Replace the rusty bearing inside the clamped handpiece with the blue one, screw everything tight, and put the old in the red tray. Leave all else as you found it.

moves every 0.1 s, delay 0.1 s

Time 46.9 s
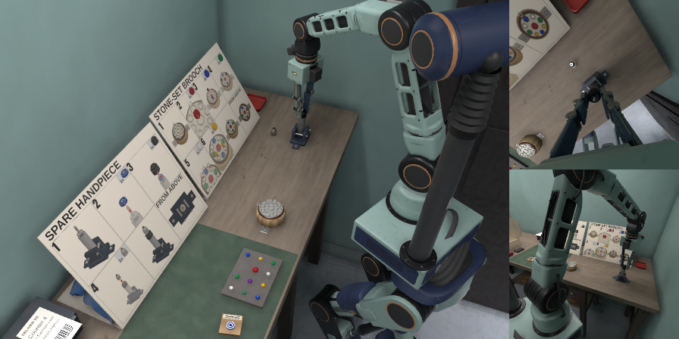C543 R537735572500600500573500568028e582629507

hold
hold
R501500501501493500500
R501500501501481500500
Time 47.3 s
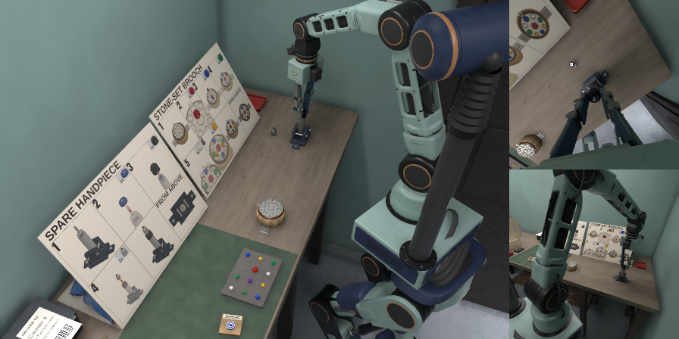C543 R537735572500600500572500569028e582629507

R501500501500466500500
R501500501500453500500
R501500501501446500500
R501500501500444500500
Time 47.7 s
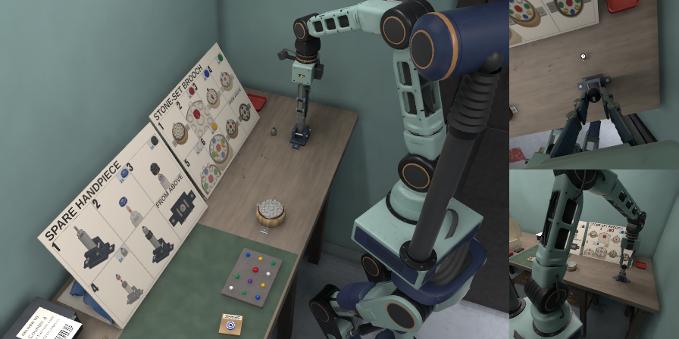C543 R537735572500600500525500597028e583629507

R501500501500444500500
R501500501501443500500
R501500501501443500500
R501500501501444500500
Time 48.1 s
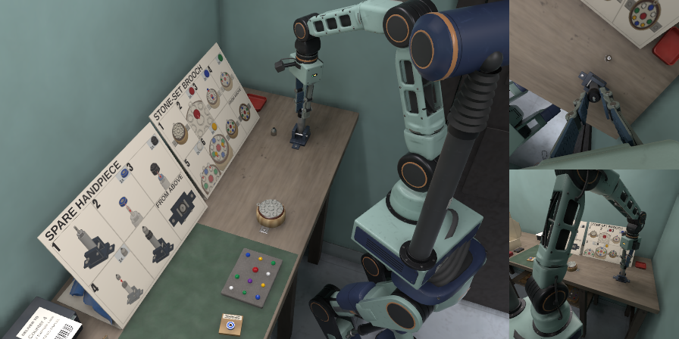C543 R537735572500600500445500583028e585629509

R501500501501444500500
R501500501501444500500
R501500501500444500500
R500500501500444500500
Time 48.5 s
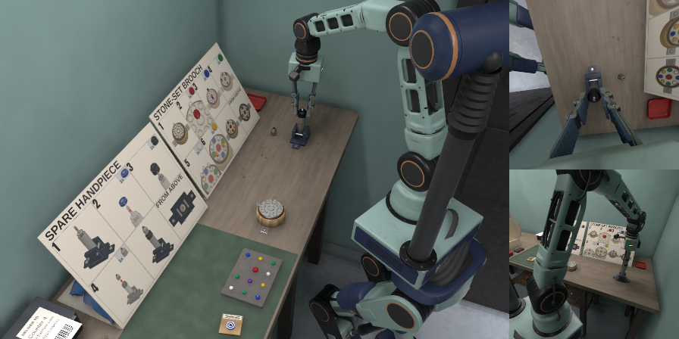C543 R537735572500600500401500516028e586629510

R500500501500443500500
R500500501500444500500
R500500501500445500500
R500500501500444500500
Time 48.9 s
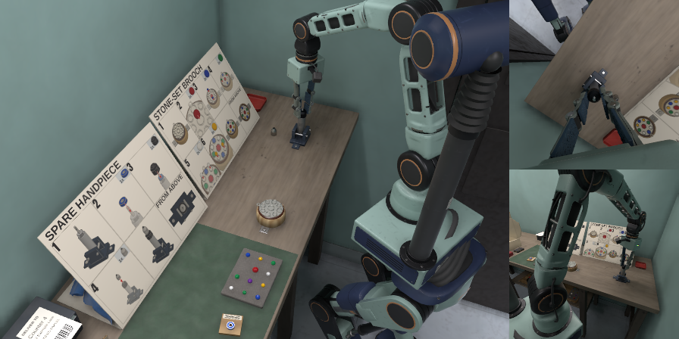C543 R537735572500600500422500437028e588629512

R500500501500443501500
R500500501500444501500
R500500500501445500500
R500500500501445500500
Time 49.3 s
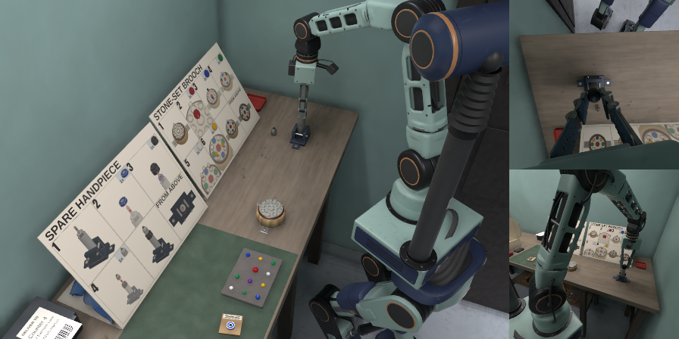C543 R537735572500600500495500400028e590629513

R500500501500445500500
R500500500500444500500
R500500500501444500500
R500500500501445500500e509501506
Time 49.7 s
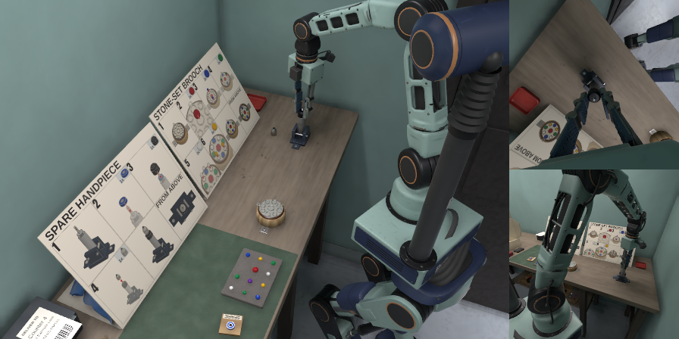C543 R537735572500600500571500430028e592629515

R500499500500445501500
R500499500500444501500
R500499500500444500500
R500499500500444501500
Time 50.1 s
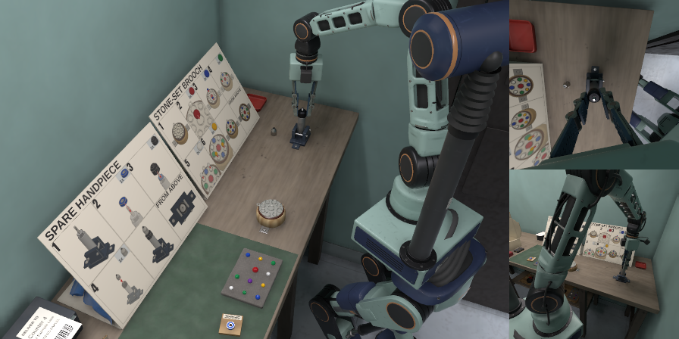C543 R537735572500600500600500505027e595630517

R500499500500451501500
R500499500501462501500
R500499500500476500500
R500499500500490500500
